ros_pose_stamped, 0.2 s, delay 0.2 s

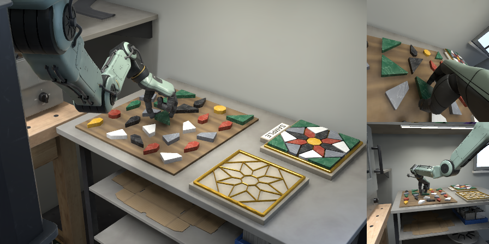R 759 148 44, 1 0 -100, 55 -84 0, 29, tips 19 22 149, 19 89 149, 8 53 79, -13 49 71. Base. Camera -551 -634 821, 78 41 -47, 47 -88 1
pose: {position: {x: 0.7590, y: 0.1478, z: 0.0435}, orientation: {x: 0.958, y: 0.286, z: 0.004, w: 0.001}}
gripper: {position: 0.0293}
thumb: {thumb_x: 0.0195, thumb_y: 0.0225, thumb_z: 0.1487}
index: {index_x: 0.0193, index_y: 0.0890, index_z: 0.1494}
middle: {middle_x: 0.0079, middle_y: 0.0527, middle_z: 0.0792}
ring: {ring_x: -0.0134, ring_y: 0.0493, ring_z: 0.0708}
base: {forward: 0.0000, left: 0.0000, turn_left: 0.000}

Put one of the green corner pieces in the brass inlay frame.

pose: {position: {x: 0.7363, y: 0.1225, z: 0.0850}, orientation: {x: 0.958, y: 0.286, z: 0.003, w: 0.001}}
gripper: {position: 0.0141}
thumb: {thumb_x: 0.0195, thumb_y: 0.0331, thumb_z: 0.1468}
index: {index_x: 0.0206, index_y: 0.0792, index_z: 0.1478}
middle: {middle_x: 0.0079, middle_y: 0.0538, middle_z: 0.0761}
ring: {ring_x: -0.0134, ring_y: 0.0506, ring_z: 0.0675}
